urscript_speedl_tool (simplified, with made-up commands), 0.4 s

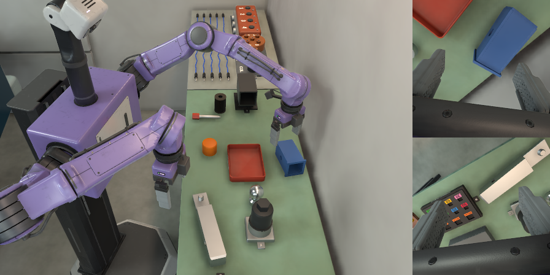R -90 738 590, 0 100 0, 30 0 95, 94. L 267 876 926, -1 100 0, 83 0 55, 91. Base. Camera 1044, 0 69 72, 100 1 0

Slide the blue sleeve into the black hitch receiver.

right: speedl(in_tool([0.000, 0.000, 0.000, 0.00, 0.00, 0.00]), a=5)
right: rq_move(0)
left: speedl(in_tool([-0.050, 0.059, 0.115, -0.02, 0.00, 0.63]), a=5)
left: rq_move(8)
set_base([0.000, 0.000, 0.000])
